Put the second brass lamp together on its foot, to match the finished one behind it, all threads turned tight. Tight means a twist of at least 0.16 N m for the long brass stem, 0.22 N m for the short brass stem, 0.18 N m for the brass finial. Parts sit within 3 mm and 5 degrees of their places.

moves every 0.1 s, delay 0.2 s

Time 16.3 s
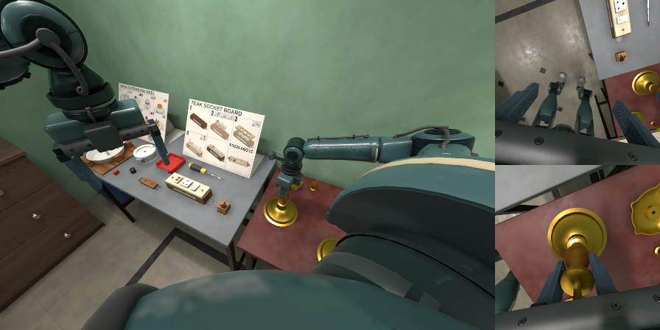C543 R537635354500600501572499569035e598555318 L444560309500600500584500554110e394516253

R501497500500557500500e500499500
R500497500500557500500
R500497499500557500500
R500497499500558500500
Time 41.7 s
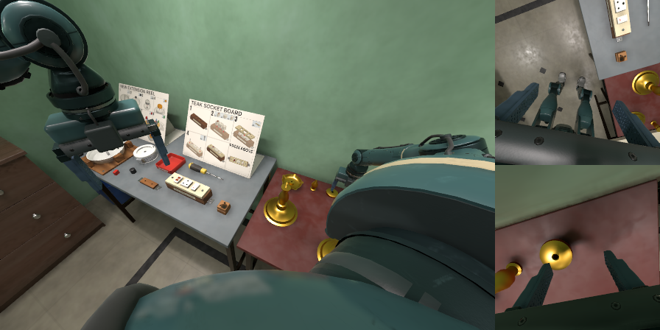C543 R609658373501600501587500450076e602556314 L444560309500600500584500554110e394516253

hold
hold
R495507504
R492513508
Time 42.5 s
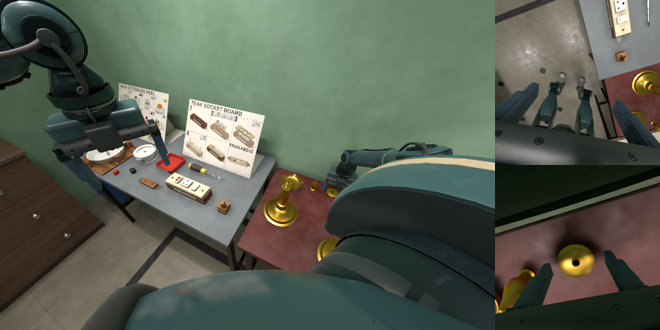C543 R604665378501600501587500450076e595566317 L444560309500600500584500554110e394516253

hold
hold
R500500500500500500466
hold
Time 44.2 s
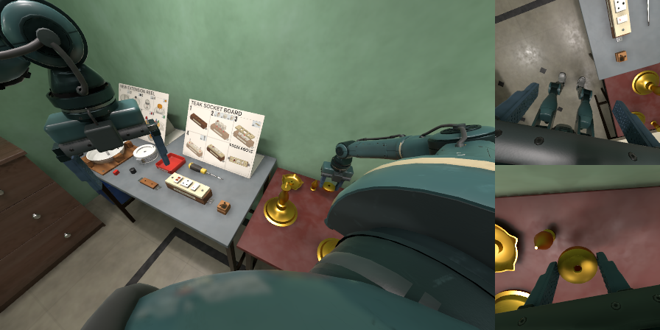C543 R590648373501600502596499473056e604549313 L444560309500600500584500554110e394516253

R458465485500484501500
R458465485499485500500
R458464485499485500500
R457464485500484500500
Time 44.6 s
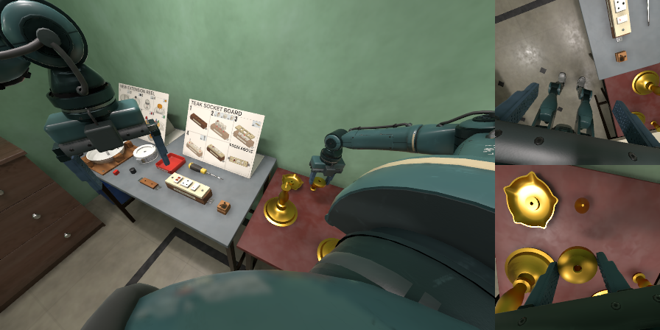C543 R573633367500600502600500496056e607542310 L444560309500600500584500554110e394516253

R458465485500484500500
R458467484499484501500
R457470484499483501500
R458477485500482500500
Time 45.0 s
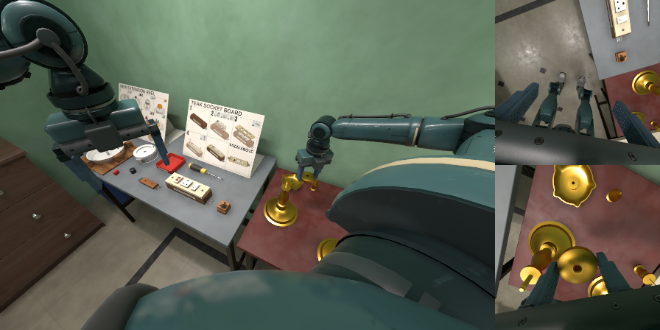C543 R555618361501600501598499519056e607541311 L444560309500600500584500554110e394516253

R468495489500485500500
R481511493500490500500
R493513496500495500500
R498504499500498501500
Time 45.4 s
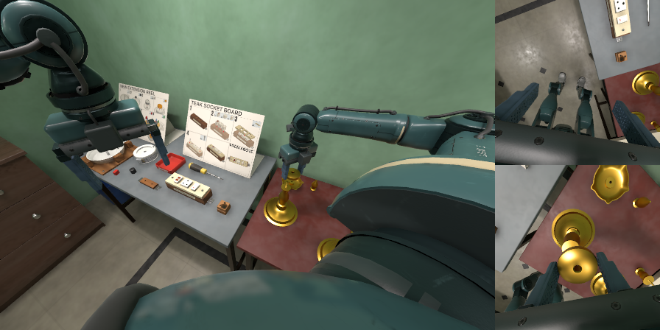C543 R539610355500600501591499541056e602546316 L444560309500600500584500554110e394516253

R500499500
R500499500
hold
R500501500
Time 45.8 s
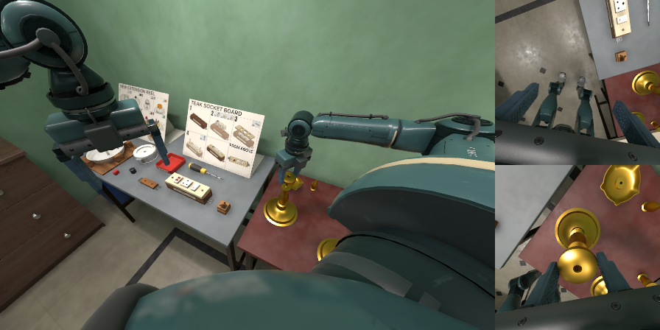C543 R537613354500600501589500546056e601548317 L444560309500600500584500554110e394516253

R500503500
R500505500
R500506500
R500505500
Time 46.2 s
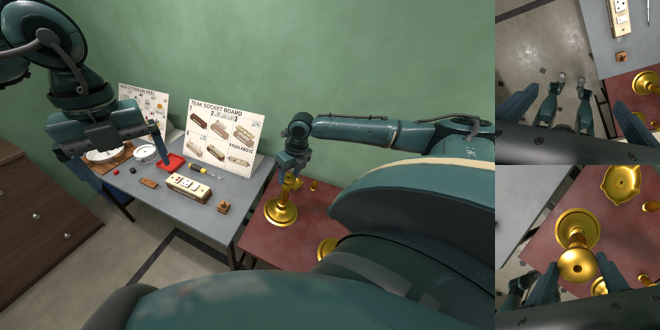C543 R537614354500600501589500546056e601548317 L444560309500600500584500554110e394516253

R500505500
R500505500
R500505500
R500505500
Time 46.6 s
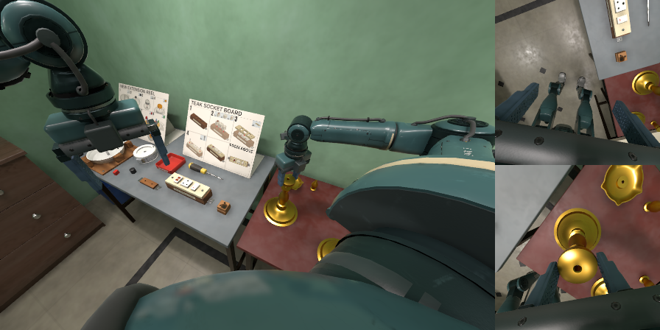C543 R537617354500600501589500546056e601548317 L444560309500600500584500554110e394516253

R499505500
R500505500
R500504500
R500504500
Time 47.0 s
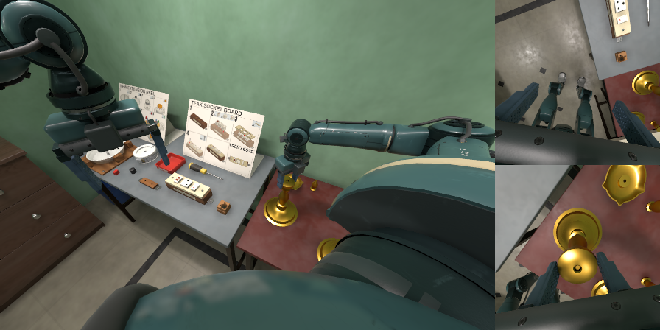C543 R536619354500600501589500546056e601549317 L444560309500600500584500554110e394516253

R500505500
R500505500
R500505499
R500505499
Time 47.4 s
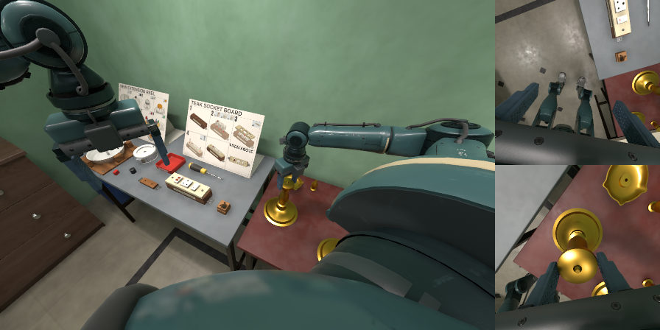C543 R537622354500600501589500546056e600550317 L444560309500600500584500554110e394516253

R500505500
hold
R500499500
hold
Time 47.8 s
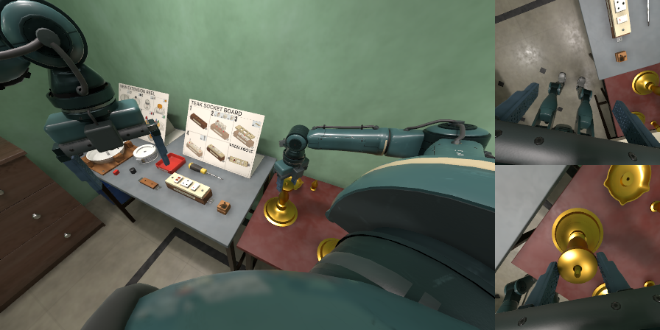C543 R537624354500600501589500546056e600551317 L444560309500600500584500554110e394516253

hold
hold
hold
hold
R500500500500500500518
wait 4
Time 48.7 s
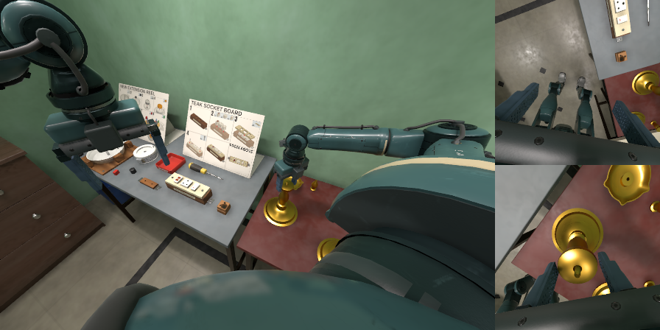C543 R537624354500600501589500546064e600551317 L444560309500600500584500554110e394516253

R502489500500496500500
R506475501500491500500
R517472504500487500500
R530479506500484500500
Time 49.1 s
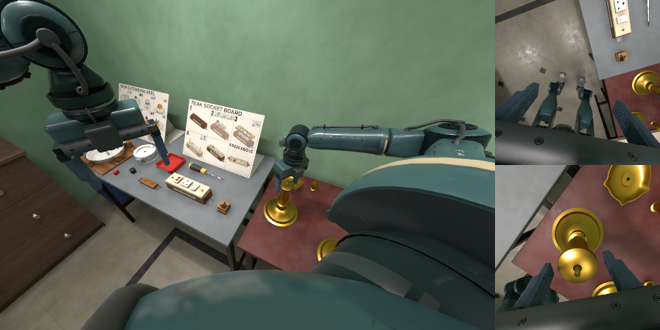C543 R537623354500600501588500547074e600550317 L444560309500600500584500554110e394516253

R542492508500483500500
R548503510500484500500
R550511510500485499500
R550514508500485499500
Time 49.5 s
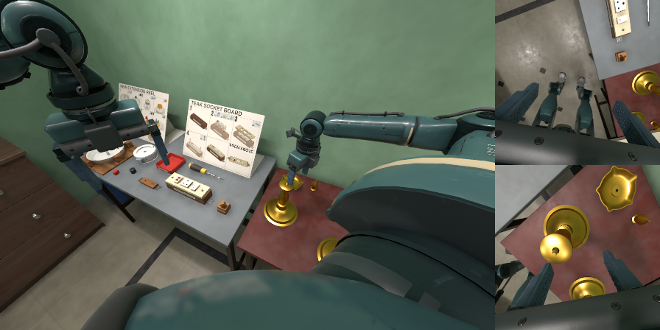C543 R548614357499600501576500565074e606542311 L444560309500600500584500554110e394516253

R550516504500485500500
R550517498500485500500
R549518490500485500500
R546518483500484499500
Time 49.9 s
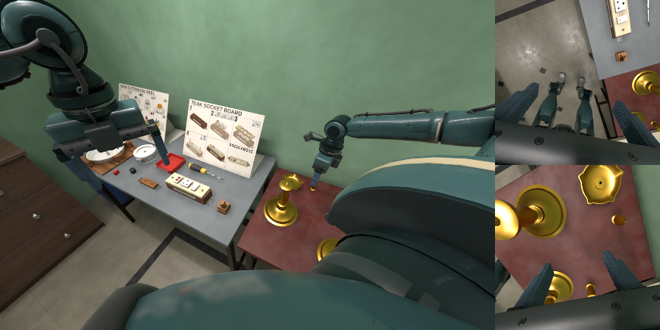C543 R569619360500600501560499580074e611533305 L444560309500600500584500554110e394516253

R542518475500484499500
R538517468500485500500e505483483
R534516463500486500500
R531516461500486500500
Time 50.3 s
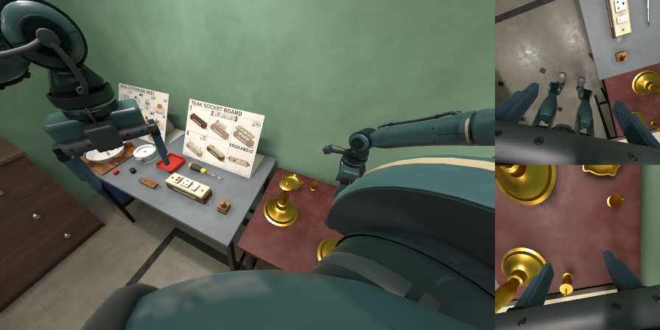C543 R591628351500600501538499593074e613524297 L444560309500600500584500554110e394516253

R530517460500487500500
R529518461500487500500
R524519467500489500500
R518520475500492499500
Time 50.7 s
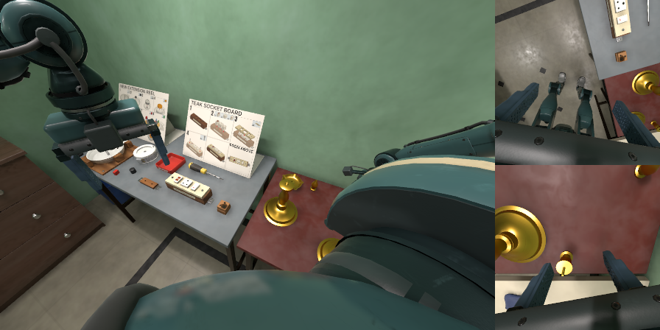C543 R602634337500600501521499598074e614519293 L444560309500600500584500554110e394516253

R510514486500495499500
R504506495
hold
R500500500
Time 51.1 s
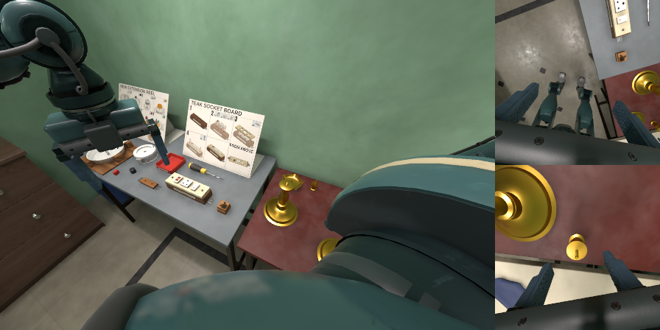C543 R611642326501600502508498600074e614519292 L444560309500600500584500554110e394516253

R500500500500500500484
R499510500
R498523500
R498535500
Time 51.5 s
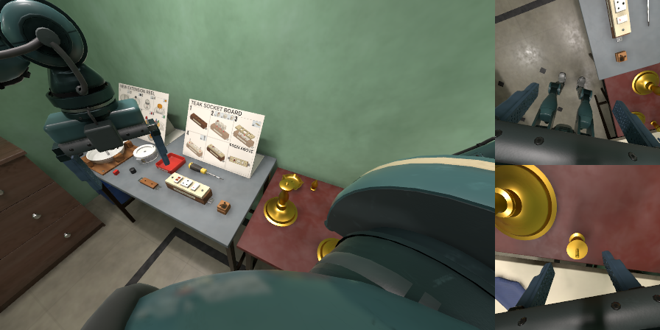C543 R611642326501600502508498600067e614519292 L444560309500600500584500554110e394516253

R499540500
R499537500
R500531500499500500500
R500519501
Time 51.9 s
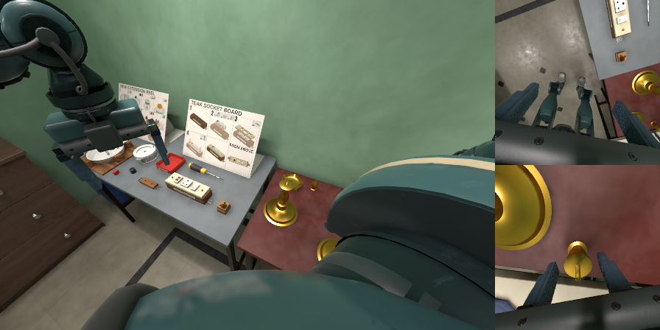C543 R610657326501600501508499600058e613529299 L444560309500600500584500554110e394516253

R500508500
hold
hold
R500499500500500500467
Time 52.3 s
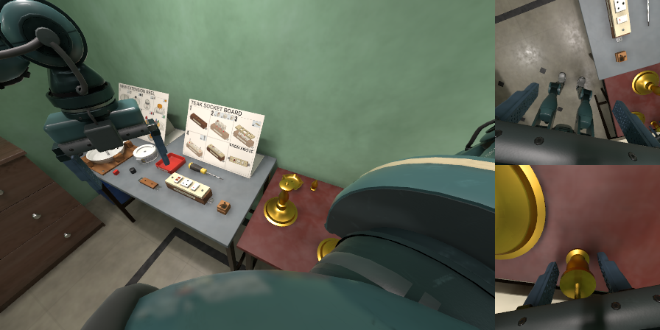C543 R610663326501600501508499600058e611537304 L444560309500600500584500554110e394516253

hold
hold
hold
hold
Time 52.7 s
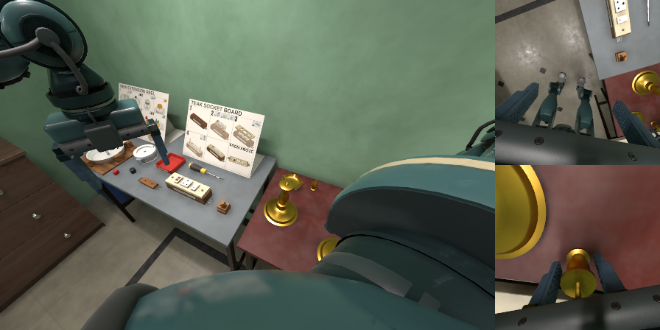C543 R610663326501600501508499600044e611537304 L444560309500600500584500554110e394516253

hold
hold
R496489504501496500500
R490474509501491500500
R481464517500487500500
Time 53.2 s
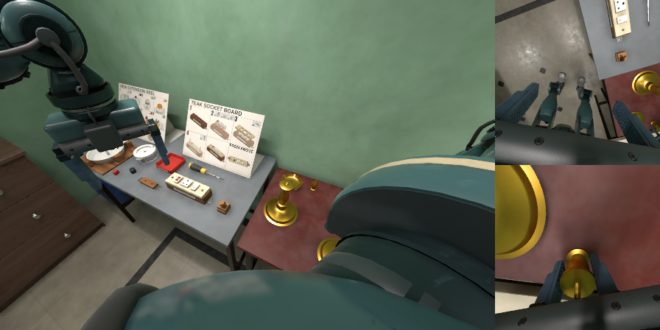C543 R610663326501600501508499600037e611537304 L444560309500600500584500554110e394516253

R472462523500484500500
R465464528500483501500
R463467529500484500500
R461469529500484500500
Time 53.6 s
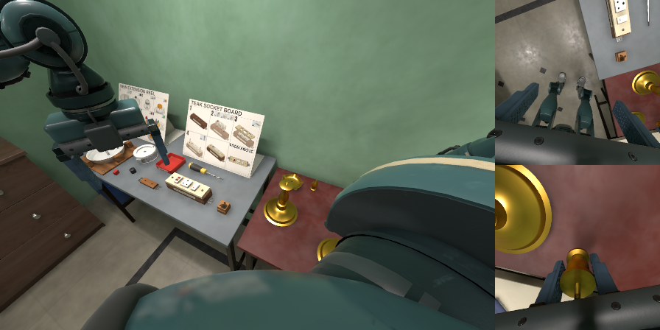C543 R601649334501600501488499599037e613528299 L444560309500600500584500554110e394516253

R459470527500484500500
R458470524500484501500
R456470521500484501500
R455469517500484500500
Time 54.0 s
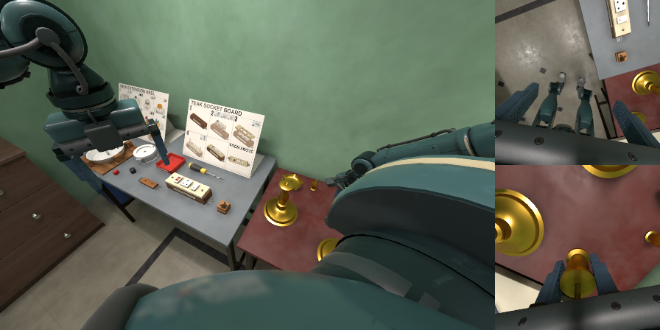C543 R584636345501600501465499594037e613529300 L444560309500600500584500554110e394516253

R453469513500484500500
R452470509500484500500
R452470506500484501500
R451471504500484501500
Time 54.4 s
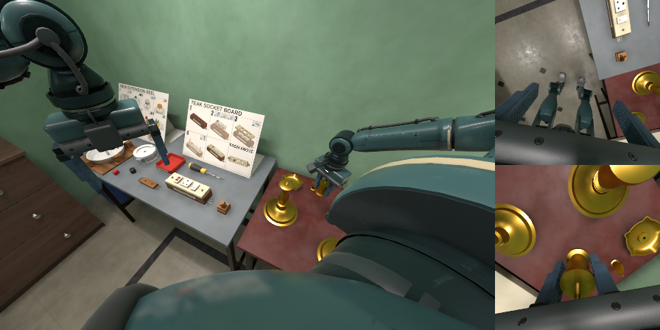C543 R567625352500600501447500585037e611533303 L444560309500600500584500554110e394516253

R450472503500484500500
R455479502500486500500
R464489502500489500500e483516520
R478496501500493501500
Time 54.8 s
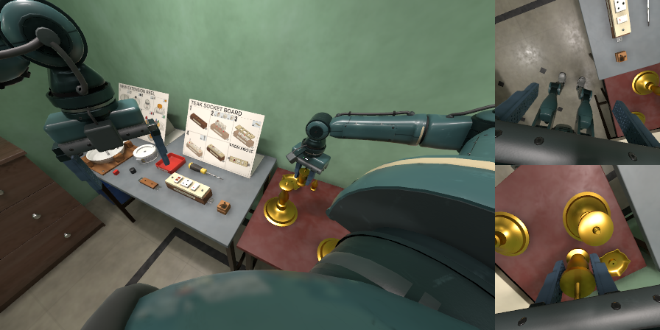C543 R547613354500600500429500570037e606541311 L444560309500600500584500554110e394516253

hold
hold
hold
hold
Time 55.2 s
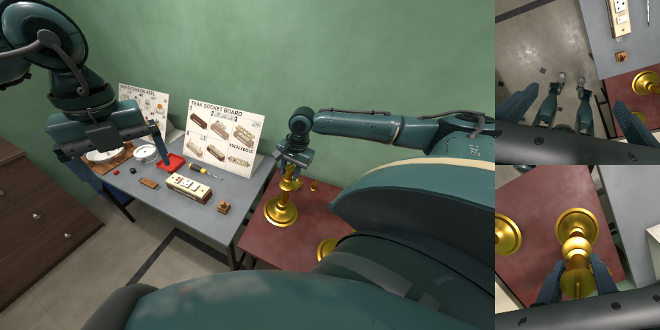C543 R537610354499600500421499561037e601546317 L444560309500600500584500554110e394516253

R500501499
R500503499
R500504499
R500504500
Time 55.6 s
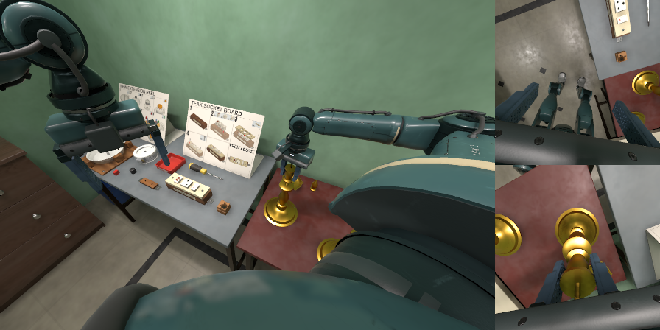C543 R537611354499600501421499562037e602546317 L444560309500600500584500554110e394516253

R500504500
R500505500
R500505500
R500504500
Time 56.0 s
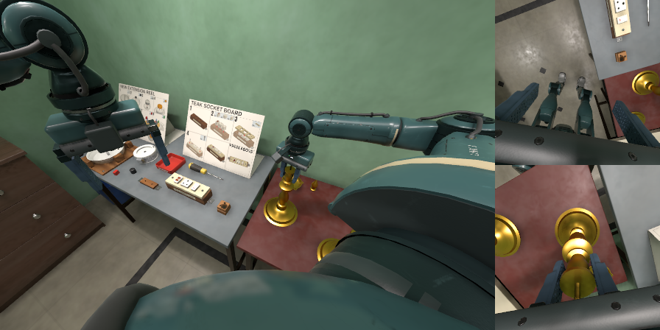C543 R537613354499600501421499562037e601546317 L444560309500600500584500554110e394516253

R500504500
R500504500
R500503500
R500499500
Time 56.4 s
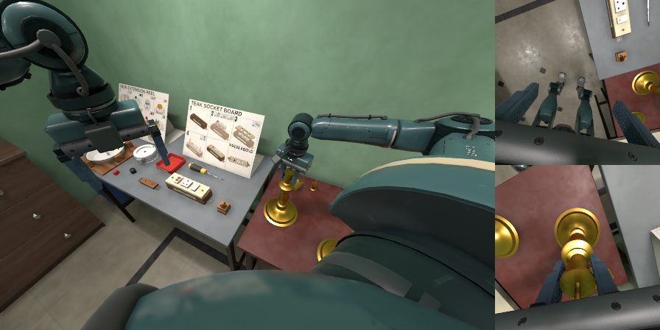C543 R537615354499600500421499562037e601547317 L444560309500600500584500554110e394516253

hold
hold
R501499500
hold
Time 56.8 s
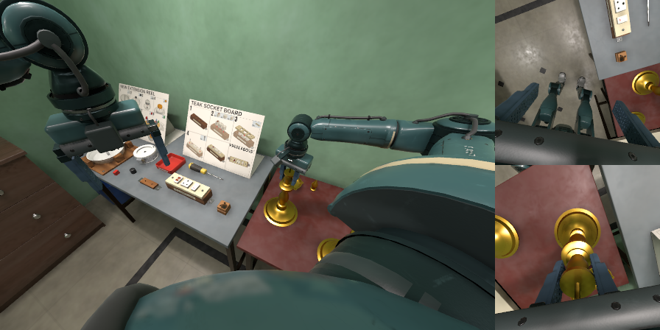C543 R537616354499600500421499562037e601547317 L444560309500600500584500554110e394516253

hold
R501499500500522500500
R501499500500543500500
R500499500500553500500
R500499500500555500500
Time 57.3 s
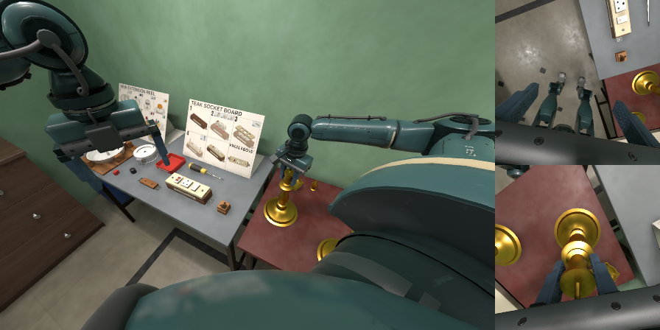C543 R537616354499600500435499576037e601547317 L444560309500600500584500554110e394516253

R501499500500555500500
R501499500500554500500
R501499500500554500500
R500499500500554500500
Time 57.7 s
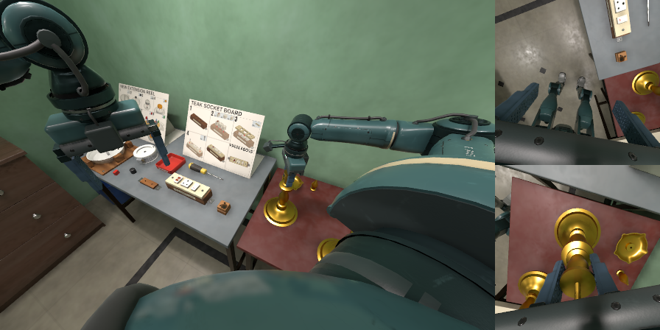C543 R536616354499600501507499600037e601548317 L444560309500600500584500554110e394516253

R500499500500554500500
R500499500500554500500
R501499500500554500500
R501499500500554500500
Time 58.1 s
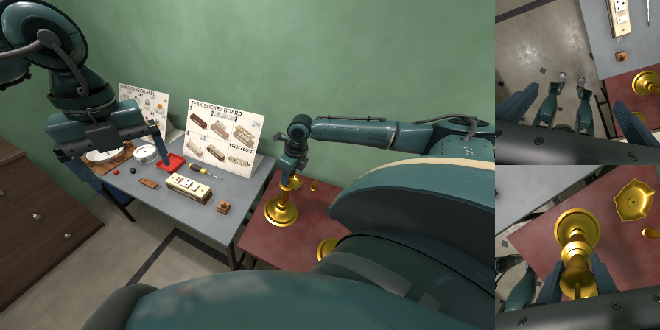C543 R537616354500600501581500558037e601548317 L444560309500600500584500554110e394516253

R500499500500554500500
R500499500500554500500
R500499500500554501500
R500499500500555501500e499497501
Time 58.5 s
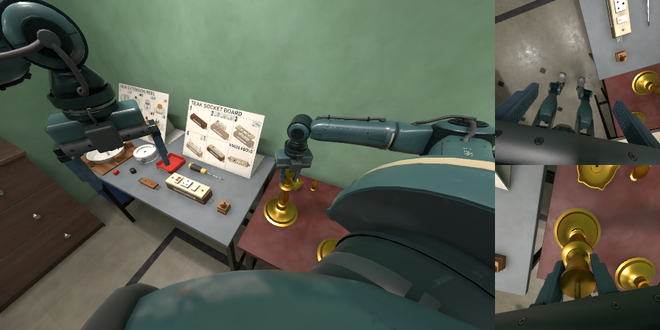C543 R537616354500600501599500485037e601549317 L444560309500600500584500554110e394516253

R500499500500554501500
R500499500500554501500
R500499500500554501500
R501499500500554501500
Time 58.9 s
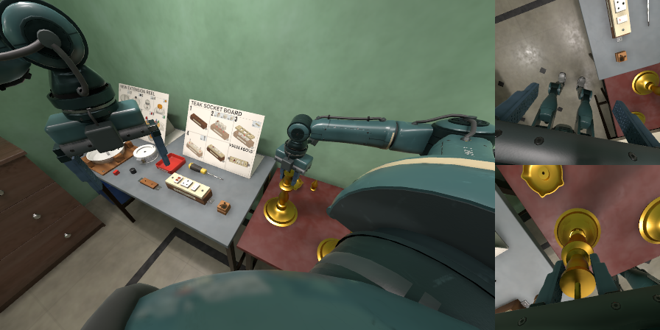C543 R537616354500600501567501426037e601548317 L444560309500600500584500554110e394516253

R501499500500554500500
R501499500500551500500
R501499501500533500500
hold
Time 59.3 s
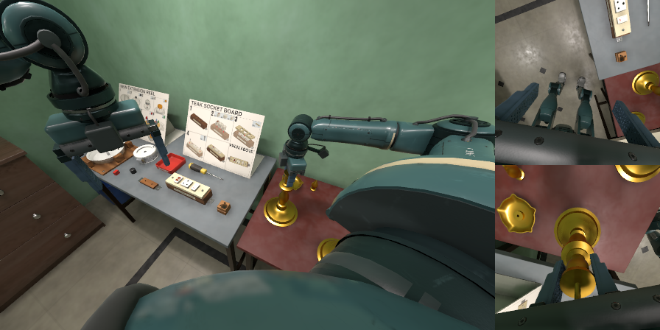C543 R537616354499600501496501400037e601548317 L444560309500600500584500554110e394516253

hold
hold
R500499500
hold
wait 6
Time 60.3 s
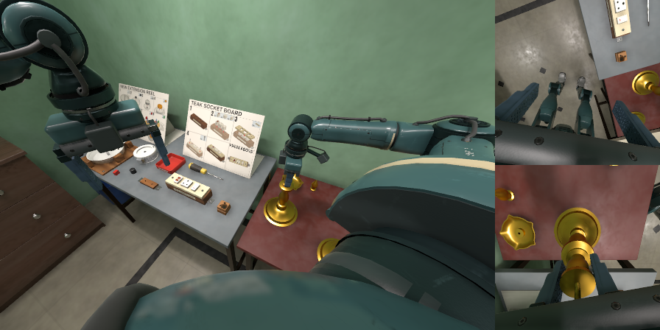C543 R537616354499600501476501403037e601548317 L444560309500600500584500554110e394516253

R500500500500500500511
hold
hold
hold
R500500500500495500500
